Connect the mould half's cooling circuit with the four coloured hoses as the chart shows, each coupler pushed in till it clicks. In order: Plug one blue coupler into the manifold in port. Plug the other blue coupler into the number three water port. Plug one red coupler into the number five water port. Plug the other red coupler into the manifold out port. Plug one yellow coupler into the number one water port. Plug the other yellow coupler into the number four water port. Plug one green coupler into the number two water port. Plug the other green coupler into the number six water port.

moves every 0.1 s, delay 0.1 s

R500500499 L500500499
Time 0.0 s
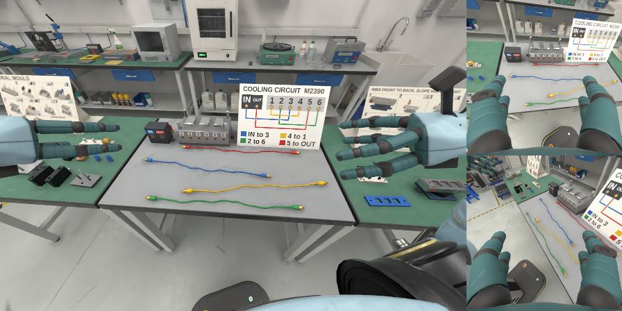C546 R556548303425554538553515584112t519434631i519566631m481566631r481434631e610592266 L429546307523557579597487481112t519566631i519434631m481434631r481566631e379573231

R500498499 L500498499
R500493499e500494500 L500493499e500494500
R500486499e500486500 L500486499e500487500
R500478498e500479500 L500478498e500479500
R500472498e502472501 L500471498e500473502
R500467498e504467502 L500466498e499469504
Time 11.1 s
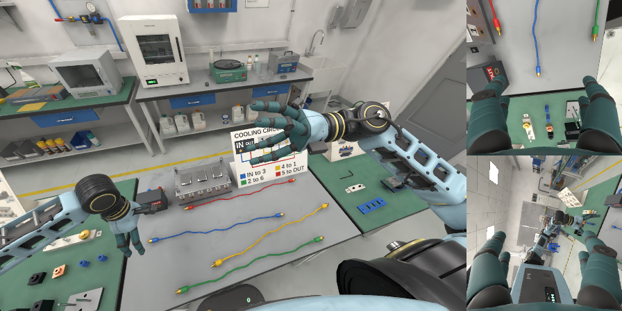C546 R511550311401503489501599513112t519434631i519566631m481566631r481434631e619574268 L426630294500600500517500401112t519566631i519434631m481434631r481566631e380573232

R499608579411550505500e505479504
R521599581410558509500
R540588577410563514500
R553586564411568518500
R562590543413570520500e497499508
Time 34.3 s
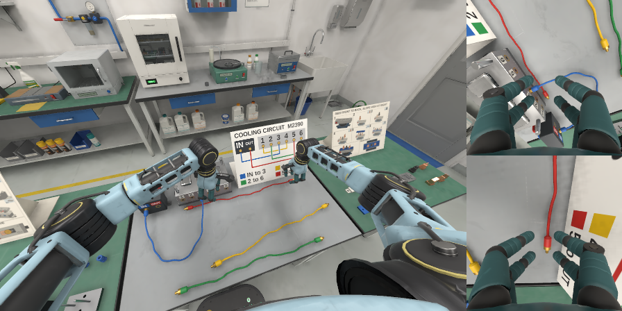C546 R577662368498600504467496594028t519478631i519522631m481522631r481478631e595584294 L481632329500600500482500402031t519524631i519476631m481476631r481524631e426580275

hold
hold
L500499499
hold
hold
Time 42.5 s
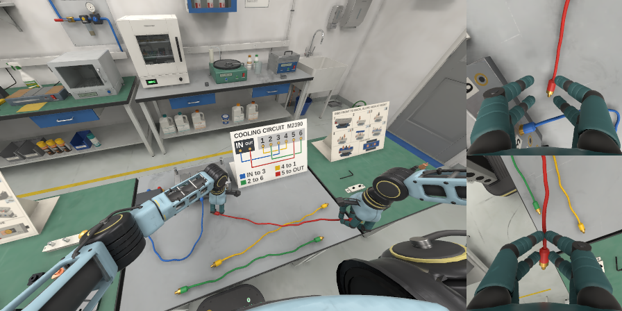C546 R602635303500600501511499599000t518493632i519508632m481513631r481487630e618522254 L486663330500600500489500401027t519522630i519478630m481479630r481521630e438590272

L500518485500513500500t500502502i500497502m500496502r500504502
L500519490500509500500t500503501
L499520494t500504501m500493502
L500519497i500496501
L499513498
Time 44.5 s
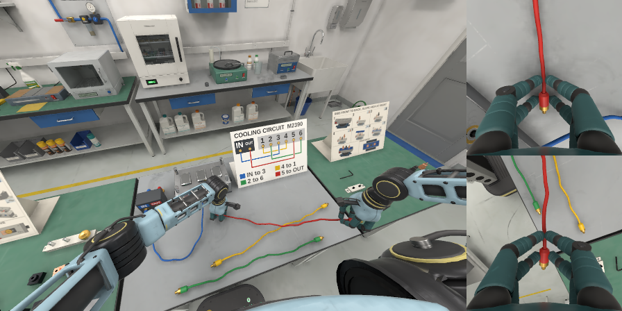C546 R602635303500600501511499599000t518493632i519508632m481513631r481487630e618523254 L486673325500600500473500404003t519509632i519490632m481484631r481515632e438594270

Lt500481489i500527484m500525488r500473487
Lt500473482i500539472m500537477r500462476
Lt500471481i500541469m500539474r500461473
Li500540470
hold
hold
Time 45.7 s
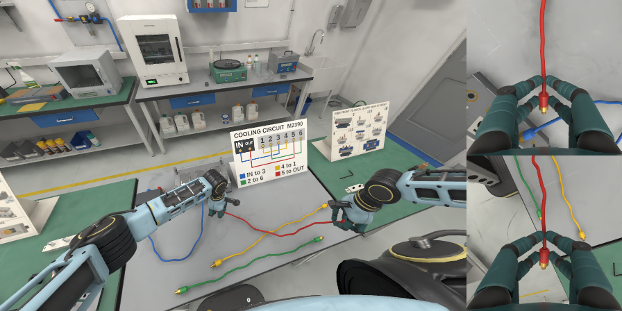C546 R592635301500600501506499600000t519493632i519508632m481513631r481487630e618523255 L485662325501600500470501405001t519508632i519491632m481486631r481512631e432590272

R433506513500487500500 L454471489499507500500
R432507520500486500500 L445483488499507500500
R433508524501486500500 L439493486499507501500
R434508526501486501500 L437497485499507501500
R434508526501487501500 L436498484499507500500
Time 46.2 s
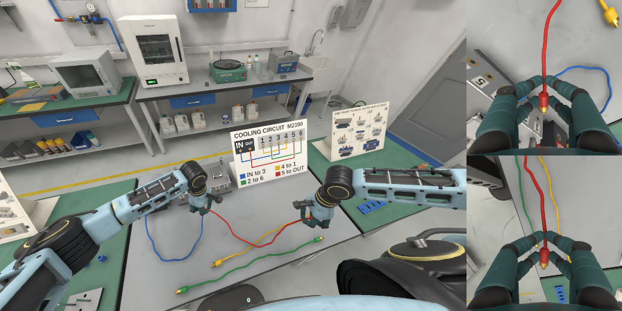C546 R566637306500600500488500599000t519493632i519508632m481513631r481487630e622545268 L468649321501600501462501408001t519508632i519491632m481486631r481512631e413586267

R434508526501486501500 L436499484499507500500e457489472
R433508525501485500500e455577538 L436499484499508500500
R434508525501484500500 L438499485499509500500
R438508522501481500500 L446499487500511500500
R444507519501478500500 L456499489500513500500
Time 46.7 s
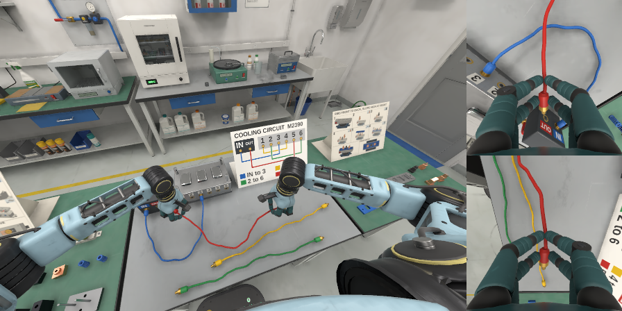C546 R540641317500600500469500595000t519493632i519508632m481513631r481487630e609579283 L443649316501600500452501412000t519508632i519491632m481486631r481512631e396582256

R452506514501476501500 L468499492500514500500
R460505511501475501500 L477499494499513501500
R466505509501475501500 L483499496499513501500
R470504508501475501500 L487499497500512501500
R472504506501476500500 L489499497500512500500
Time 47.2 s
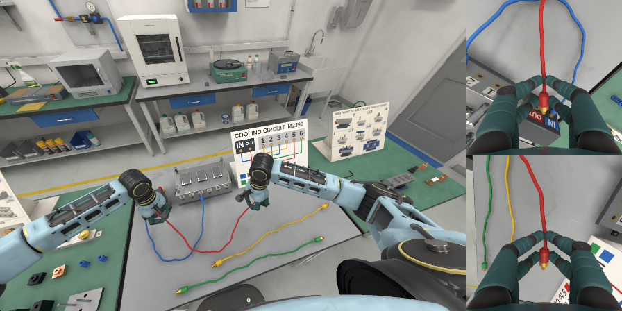C546 R521644324500600500440500580000t519493632i519508632m481513631r481487630e592590293 L430649313501600500437500422000t519507632i519491632m481486631r481512631e390579249

R474503505501476500500 L492499498500511500500
R475503504500476500500 L493499498500512500500
R476503504500475501500 L494500498500512500500
R477503504500475501500 L495500498500512500500
R477503504501475501500 L496500498500512500500
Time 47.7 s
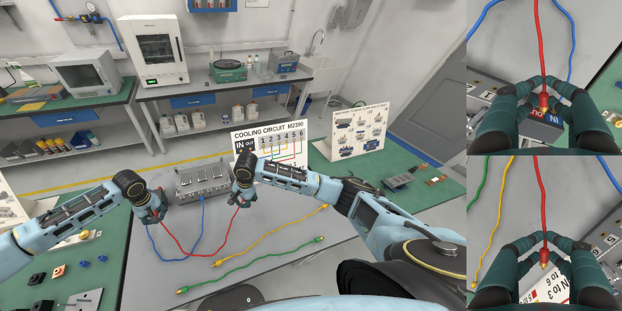C546 R510645326500600500417500555000t519493632i519508632m481513631r481487630e582591298 L426649312500600500425500434000t519507632i519491632m481486631r481512631e388578247

R477502504501476501500 L496499499500512500500
R477503503501476500500 L497500499500511500500
R478503503500476500500 L497500500500511500500
R478503504500476500500 L497501500500511500500
R478504504500476500500 L497501500500511500500
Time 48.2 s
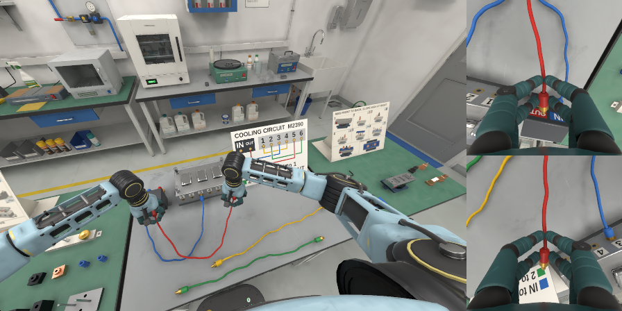C546 R501647328499600500403500524000t519493632i519508631m481513631r481487630e573591302 L424649312501600500415500447000t519507632i519491632m481486631r481512631e388578246

R477506505501475501500 L496503500500511500500
R477510505501475501500 L496505501500512500500
R478514507501476501500 L495510502500513500500
R482523508500480500500 L495518504500513500500
R487529510500484500500 L495527506500511500500
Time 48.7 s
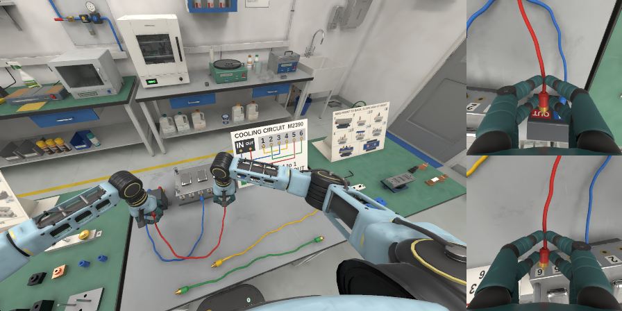C546 R491650331499600500401499489000t519493632i519508631m481513631r481487630e563590304 L422651313501600499407500462000t519507632i519491632m481486631r481512631e388578247

R492533509500489500500 L496531508500508500500
R496531508501493501500i500462471 L498530507
R499521505 L499521505501502501500
hold
R501503500
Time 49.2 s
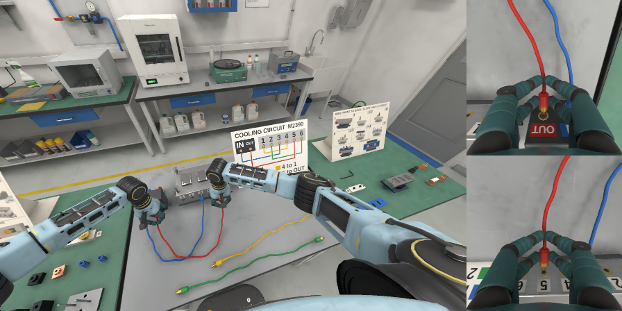C546 R487662334499600499404499473000t519493632i519508631m481513631r481487630e556592303 L421662315501600499404500472000t519507632i519491632m481486631r481512631e392582249

hold
hold
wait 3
R502500499 L502499500
hold
R502500500
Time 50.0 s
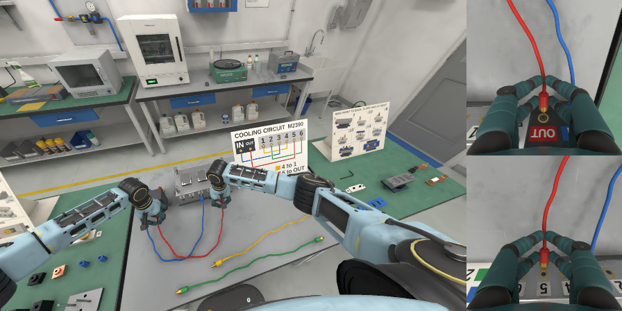C546 R487663335499600500404499473000t519493632i519508631m481513631r481487630e556593303 L421663316500600500404500473000t519507632i519491632m481486631r481512631e392582249

hold
hold
L501499499
R501499499500500499500
R501499501500499499500
R500499505500496500500
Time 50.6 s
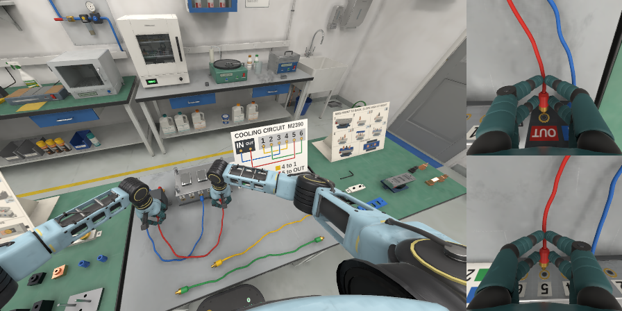C546 R488663335499600500404499473000t519493632i519508631m481513631r481487630e556593303 L421663316500600500404500473000t519507632i519491632m481486631r481512631e392582250

R500499508500495500500
R499499509500495500500
R499499509
R498500509
R499500507
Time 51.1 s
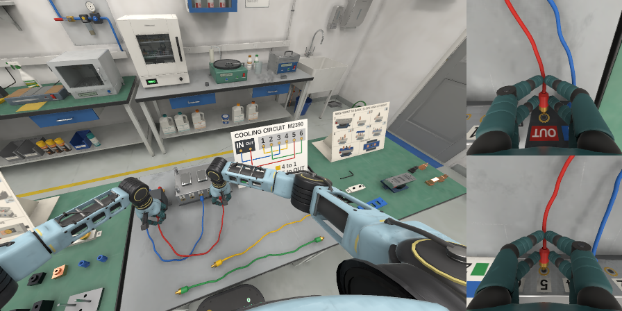C546 R487663338500600500405500468000t519493632i519508631m481513631r481487630e554592303 L421663316500600500404500473000t519507632i519491632m481486631r481512631e392582250

hold
hold
hold
hold
R499499505
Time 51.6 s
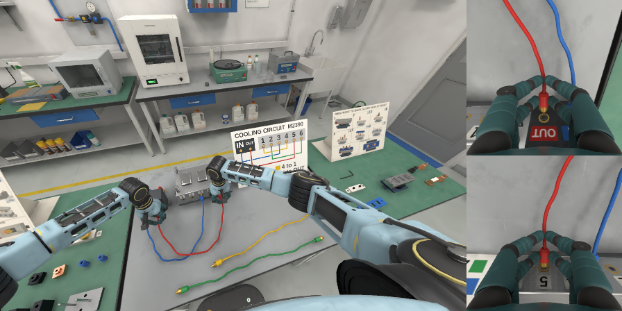C546 R487663340500600500405500467000t519493632i519508631m481513631r481487630e552591304 L421663316500600500404500473000t519507632i519491632m481486631r481512631e392582250

R498499508
R497499512
R497499513
R498499512
hold
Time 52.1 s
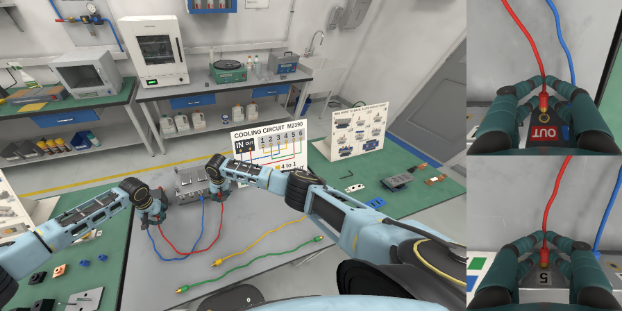C546 R486663343500600499405500467000t519493632i519508631m481513631r481487630e549591305 L421663317500600500404500473000t519507632i519491632m481486631r481512631e392582251

hold
hold
R501500501
R502500496
R502500495
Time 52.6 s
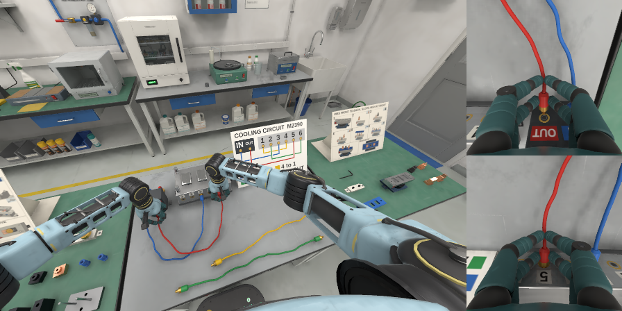C546 R486663343500600499405500467000t519493632i519508631m481513631r481487630e549590305 L421663317500600500404500473000t519507632i519491632m481486631r481512631e392582251

R502500496
hold
hold
hold
hold
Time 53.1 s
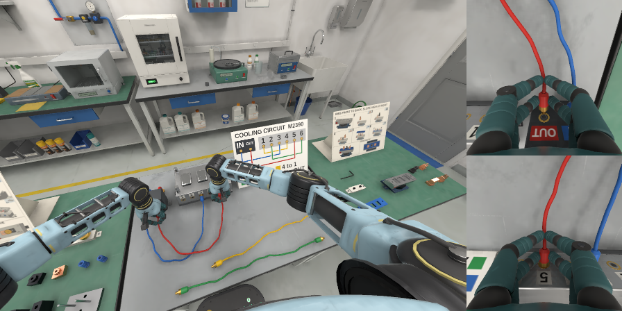C546 R486663341500600500405500468000t519493632i519508631m481513631r481487630e552591303 L421663316500600500404500473000t519507632i519491632m481486631r481512631e392582249

R501500498t499528482m500463475r500535477 L499499503
R501500500t499519488i500472481m500471483r500527485 L498499507
Rt499501496i500494494m500491495r500508496 L497499509e505497510
Rt499487499i500511499m500506500r500494501 L497499509
Rt499486500i500514500m500508500r500492501 L497499508
Rt500485501i500515501m500509500r500491501 L498499508
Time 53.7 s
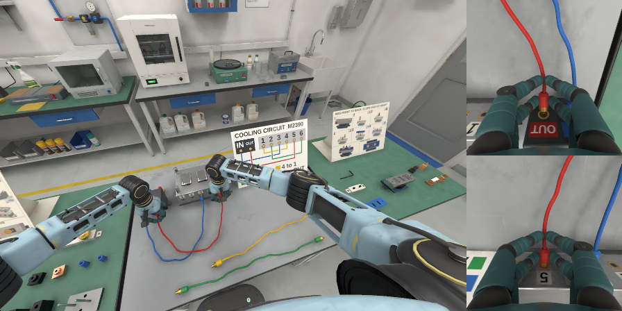C546 R486663342500600500405500468003t519491630i519509630m481514631r481486630e551591304 L420663319500600499404500473000t519507632i519491632m481486631r481512631e393582252

Rt500494501i500508501m500506501r500494501 L499499506
Ri500502500m500502500r500498500
Rt500501500
Rt500501500i500499500m500499500r500501500
hold
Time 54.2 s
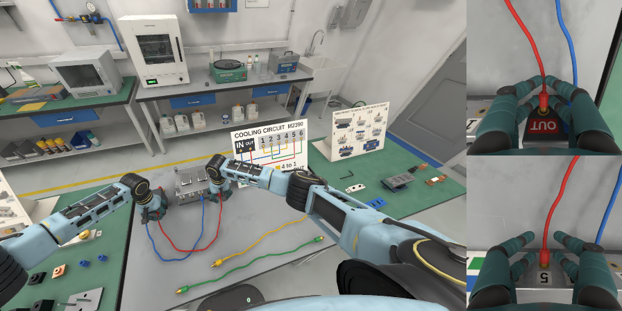C546 R486663342500600500405500468026t518479631i519521631m481521631r481479631e551591304 L419663321500600499404500473000t519507632i519491632m481486631r481512631e394582254

hold
L499499505
L498499509
L497499513
L496498515501500500500
R500500501 L496499514
L497499511
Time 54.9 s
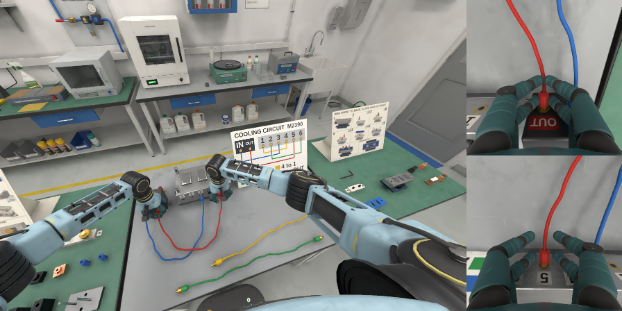C546 R486663343500600500405500468026t518479631i519521631m481521631r481479631e550591305 L418663324500600498404500473000t519507632i519491632m481486631r481512631e396582257

hold
hold
hold
L498499506
L499499502
L500500498
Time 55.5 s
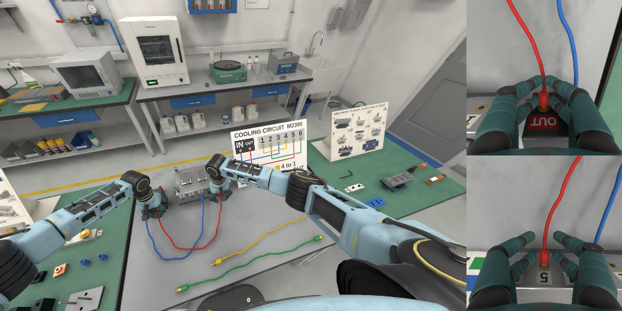C546 R486663343500600500405500468026t518479631i519521631m481521631r481479631e550591306 L418663324500600499404500473000t519507632i519491632m481486631r481512631e396582257

L501500496
L502499495
L502499496
hold
hold
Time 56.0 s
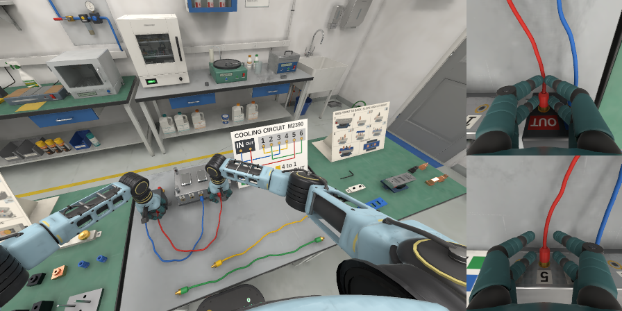C546 R486663342500600500405500468026t518479631i519521631m481521631r481479631e551591303 L419663321500600500404500473000t519507632i519491632m481486631r481512631e395582253

hold
R502485498e503493505 L501499498t500475484i500536474m500535478r500465477
R504471498500501500500t500497500i500503500m500503500r500497500e509489508 L500499499t500489493i500519488m500520490r500480489
R517460497500505500500 L500499500t500507499i500497498m500500499r500501499
R534460496500511500500 Lt500513499i500488499m500493500r500509500
R551469494500516500500 Lt500515500i500486500m500492500r500510500
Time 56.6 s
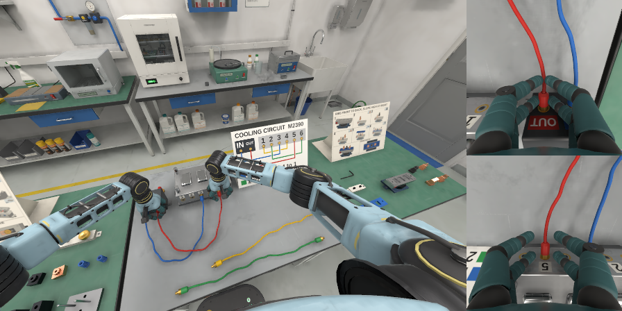C546 R487656341500600500405500469030t518477631i519523631m481523631r481477631e555588305 L419663321500600500404500473002t519509631i519491631m481485631r481513631e395582253

R564481494499520500500 L501500499t500511500m500493500r500509500
R570492493499523500500 Lt500503500i500495500m500497500r500504500
R573497493499524500500 L501497499i500499500r500501500
R574499492499524499500 L501485499i500501500m500501500r500499500
R574499492499524499500 L502471498500499500500t500502500i500498500m500498500r500502500
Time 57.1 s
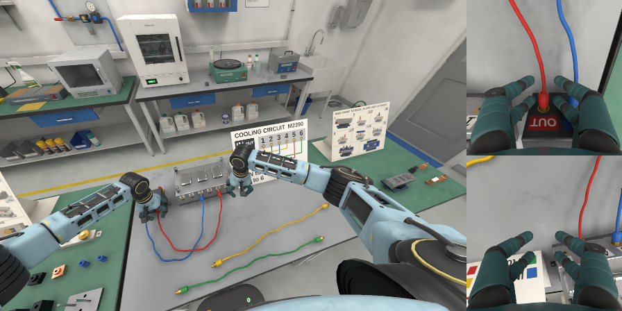C546 R511648339499600501400499495032t518476631i519524631m481524631r481476631e579587302 L419663322500600500404500473028t519522630i519478631m481478631r481522631e395582254

R573500492499524499500 L511462493500493500500
R573499492499524499500e552478473 L521462486500487500500
R573500492499524499500e548474472 L532471481500481500500
R573499492499524499500 L537481478500477500500
R573500492499524500500 L539491476499475500500
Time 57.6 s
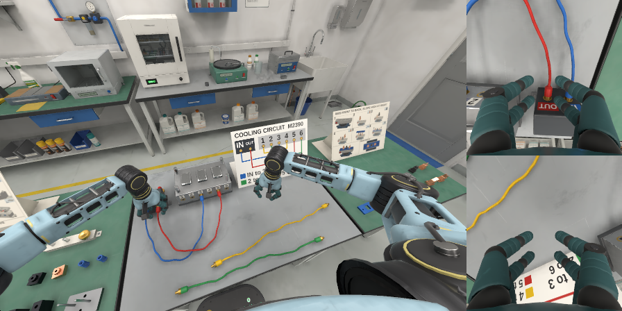C546 R540648337499600500404499528032t518476631i519524631m481524631r481476631e601580292 L424651319500600500407500462031t519524631i519476631m481476631r481524631e391578251

R572499492500524500500 L540496476499475500500
R572499492500524499500 L540499475499475499500
R572499492500523499500 L540499476500475499500
R572499492499523499500 L540499475500475499500e508509504
R572499492499523500500 L540499476500475500500
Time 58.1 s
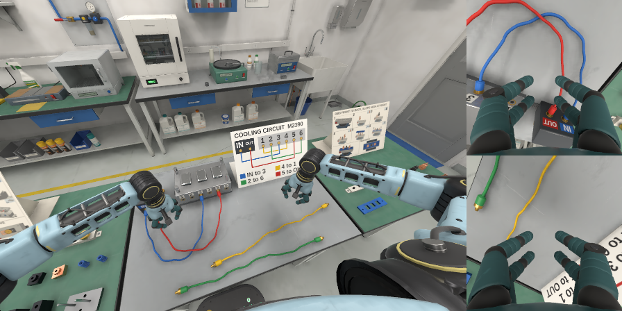C546 R569649334500600500419500559032t518476631i519524631m481524631r481476631e616566279 L440648310500600500426500433031t519524631i519476631m481476631r481524631e392581251

R571500493500524500500 L539500475500475500500
R569504493500524499500 L539500476500475500500
R561516493500524499500 L539500475500475500500
R549527494500523499500 L540499476500475499500
R532534496500518499500 L539500476500475499500
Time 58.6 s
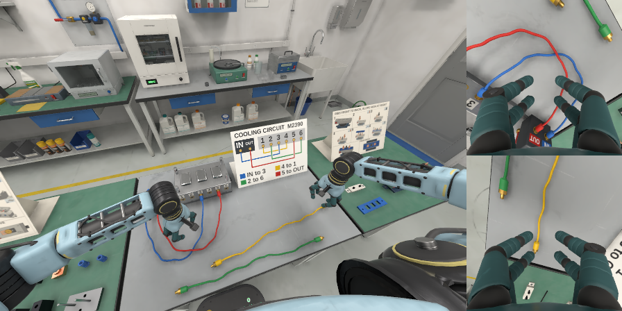C546 R598650332499600499443500582032t518476631i519524631m481524631r481476631e621554271 L456648300500600500454500411031t519524631i519476631m481476631r481524631e396586253

R516534497500513499500 L539500476500475499500
R505524498 L539500476500475500500
R500513498 L539500475500475500500
L539500476500475500500
L539501475500475499500
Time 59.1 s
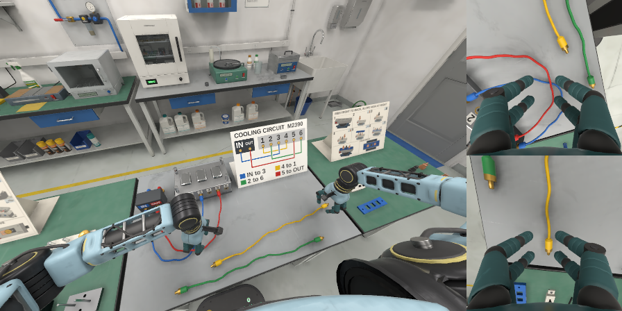C546 R606662331500600499458501591032t518476631i519524631m481524631r481476631e620559273 L472648291500600500488500401031t519524631i519476631m481476631r481524631e404593255

L538503476500475499500
L536507477500475500500e529518500
L532516480500475500500e527517497
L526526483501476500500
L517532489501480500500
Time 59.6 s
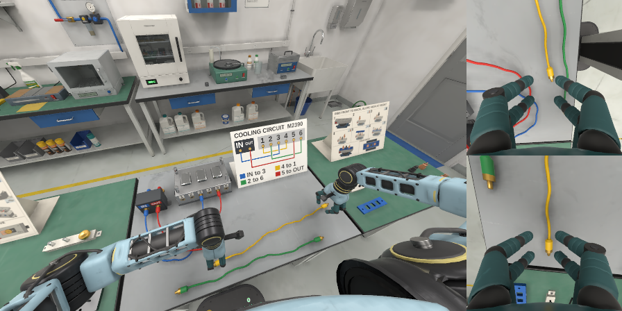C546 R606662331500600499458501591032t518476631i519524631m481524631r481476631e620559273 L488651282500600500523500403031t519524631i519476631m481476631r481524631e416601255

L508533493501486500500
L502524497501492499500
hold
hold
L499501499500500500500
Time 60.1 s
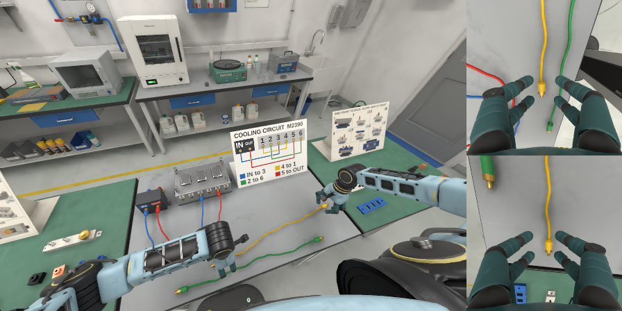C546 R606662331500600499458501591032t518476631i519524631m481524631r481476631e620559273 L492662279500600500542500409032t519524631i519476631m481476631r481524631e420606252

hold
hold
hold
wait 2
R498499499 L498500498
hold
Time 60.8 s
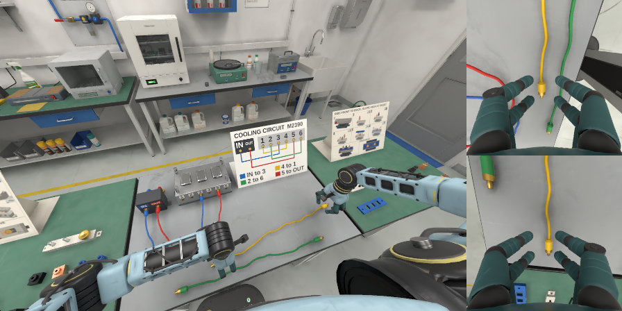C546 R606662331500600499458501591032t518476631i519524631m481524631r481476631e620559273 L492662279500600500542500409032t519524631i519476631m481476631r481524631e421606252

hold
L499500499
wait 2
R500507503501501500500t500503499i500497499m500497499r500503499 L498509502500499499500t500499500i500503499m500503499r500497499
R500516506t500507498i500490498m500490498r500510498 L497518504t500493499i500512497m500512497r500488497
R500522507501501500500t500503499i500497499m500496499r500504499 L497524504t500498500i500505499m500505499r500495499
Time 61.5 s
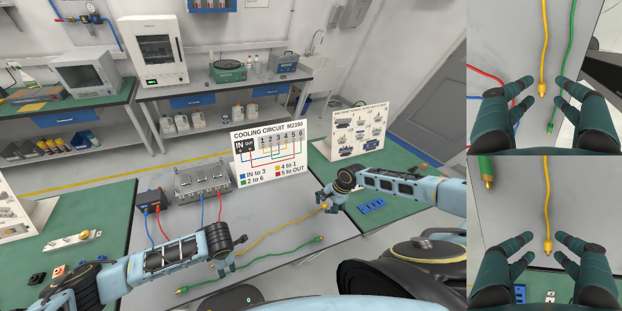C546 R605663331500600500459500591030t518477631i519523631m481523631r481477631e620560273 L492664280500600500542500409030t519523630i519477630m481477631r481523631e420606251

R500523505t500506499i500490498m500490498r500510498 L498523502t500491497i500513496m500514496r500486496
R500521502t500498501i500503501m500503501r500497501 L499521500t500502501i500496502m500496502r500504502
R500519500 L499519499i500495502
R499513499 L499513499
L499507499
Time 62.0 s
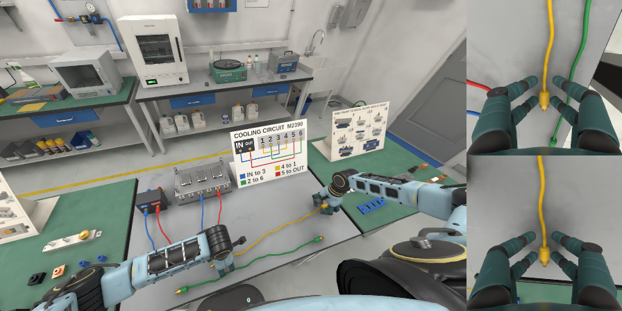C546 R606673333500600500459500591024t518479631i519520630m481519630r481481630e617567276 L491673281500600500543500410023t519521631i519481630m481481630r481519631e421608250

hold
Rt500504500i500496500m500496500r500504500 Lt500495500i500504500m500505500r500495500
hold
Rt500505500
Rt500505500i500496500m500496500r500504500 Lt500495500i500504500m500505500r500495500
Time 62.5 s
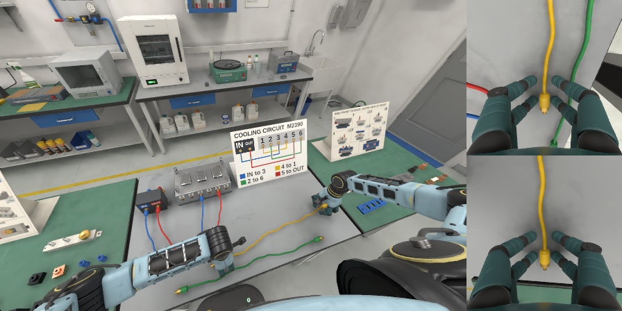C546 R606674333500600500459500591020t518482631i519518631m481518631r481482631e616569276 L491674281500600500543500409019t519517631i519482631m481483631r481518631e422608249

Ri500496500m500496500r500504500 Lt500495500i500504500m500505500r500495500
Rt500505500m500496500r500504500 Lt500495500i500504500r500495500
Rt500505500i500496500m500498500r500504500 Lt500495500i500504500m500499500r500500499
Ri500496500m500501500r500499500 Lt500495500i500504500r500500499
Rt500505500i500496500r500499500 Lt500495500i500504500
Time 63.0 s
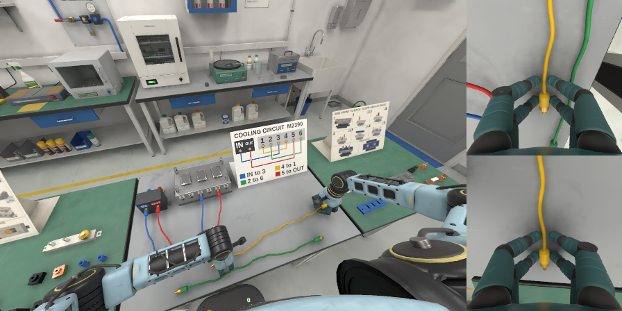C546 R606674333500600500459500591008t518489631i519513631m481515631r481485631e617569276 L491674281500600500543500410007t519511631i519487631m481485631r481516631e422608250

Rt500505500i500496500 Lt500495500i500504500
Rt500505500i500496500 Lt500495500i500505500
Rt500505500i500495500 Lt500494500r500501500
Rt500506500 Lt500493499i500506499
Rt500505499i500496499 Lt500492496i500510495m500509497r500492497
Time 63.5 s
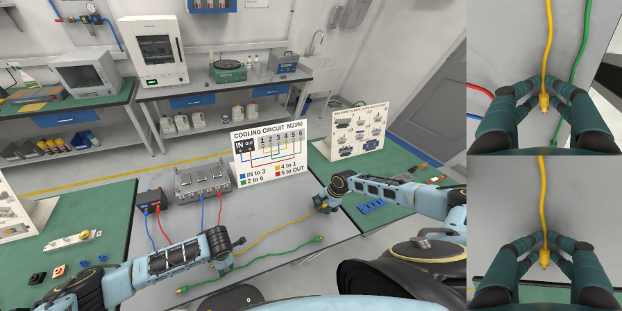C546 R606674334500600500459500591003t518492632i519511632m481517631r481484631e617569277 L491673281501600500542500409003t519508632i519488632m481484631r481516631e422608250

Rt500512494i500483492m500484494r500516494 Lt500482490i500526486m500524489r500476490
Rt500522487i500468481m500469485r500531484 Lt500474483i500538474m500536478r500464479
Rt500529480i500459470m500461475r500539474 Lt500471481i500540471m500537475r500463476
hold
Rr500537475
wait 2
R491488497 L499489500
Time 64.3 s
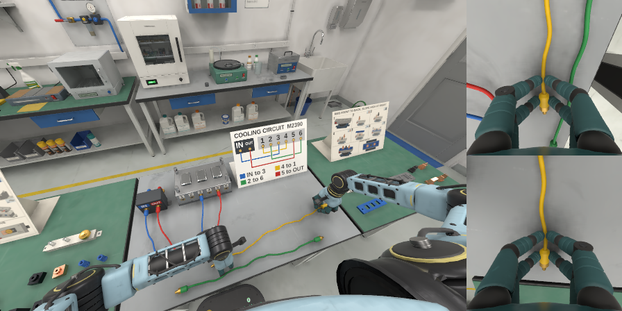C546 R606674334500600500459500591001t518493632i519510632m481513630r481487631e617569276 L491674281501600500542500409001t519507632i519490631m481487630r481513630e421608250

R482475495500499500500 L498477500500501501500e496494508
R471459491500497500500 L499460500500503500500
R463450489500496500500 L496451499500505500500
R454448488500495500500 L489449501500506500500
R446453490500494500500 L480454504500508501500
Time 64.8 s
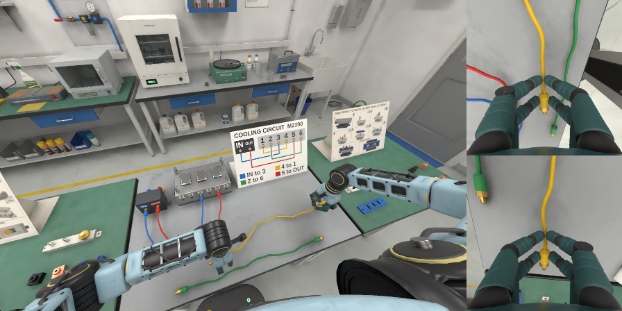C546 R597661331500600500457500590001t518493632i519510632m481513630r481487630e619561274 L491661281501600500539500408001t519507632i519490631m481487630r481513630e419606251

R438464493500492500500 L466465510500509501500
R432475497500491500500 L454476513500511501500
R428486499500490501500 L444486516500512500500
R427493501500490501500e481535525 L438493518500512500500
R426497501500490501500e475538529 L435497519499512500500
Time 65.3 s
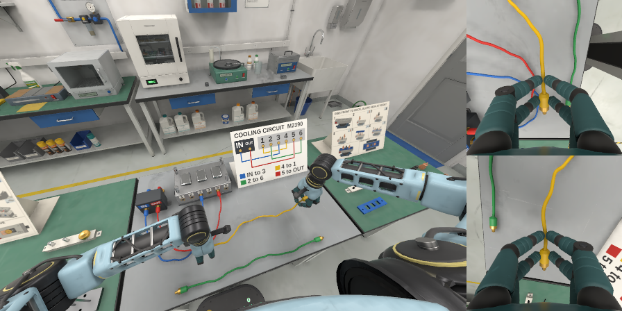C546 R571649329500600501447500585001t518493632i519510631m481513630r481487630e618562276 L475650286501600500526500404001t519507632i519490631m481487630r481513630e408599252

R426498502500490500500 L434499519500512500500
R426498502500490500500 L434499519500513501500
R426498502500489500500 L434499519500513501500e468473482
R427499501500488501500 L438499519500515501500
R429499501500486501500 L445499519500518500500
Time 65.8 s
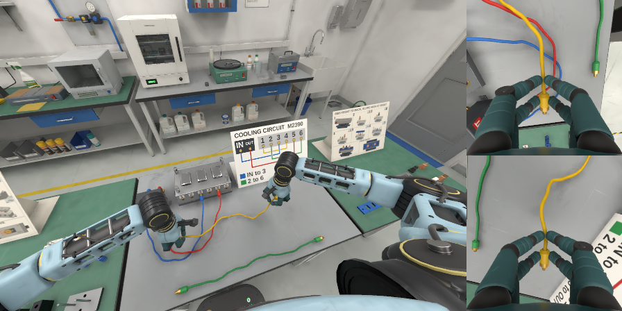C546 R542649331500600500435500576000t519493632i519510631m481513630r481487630e606577288 L449649294500600500509500400001t519507632i519490631m481487630r481513630e392589244

R435499500501484501500 L457499518500521500500
R442499499501482500500 L469499518500523500500
R449498498501480500500 L480499516500525500500
R454499497500479501500 L488499515500525500500
R459499497500478501500t500528481 L494499513500525500500
